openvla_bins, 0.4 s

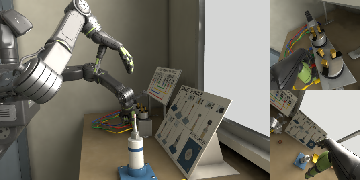R -78 -66 784, 3 99 15, 98 -6 19, 96, tips 15 -12 123, 21 106 124, 4 106 125, -13 107 122, -28 104 102. L -8 199 1228, 27 95 14, 30 5 -95, 3, tips 13 -34 105, 18 -60 107, 7 -45 63, -10 -43 56, -22 -42 51. Base. Camera 418, -3 -99 -15

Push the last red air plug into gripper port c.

128 128 128 128 128 128 255 128 128 128 128 128 128 128 128 128 128 128 128 128 128 128 117 105 122 128 128 128 60 129 138 127 127 117 128 128 128 131 128 129 131 128 128 130 128 128 128
